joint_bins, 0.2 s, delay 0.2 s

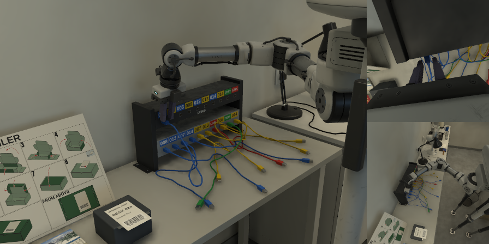R joints 39 94 -88 95 -95 86 -124, 814 85 968, 20 0 -98, 1 -100 0, 24. Torso joints 664. Camera -183 848 1457, 71 -60 -38, -65 -76 -3

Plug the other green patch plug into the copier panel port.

133 134 132 143 134 137 180 55 128
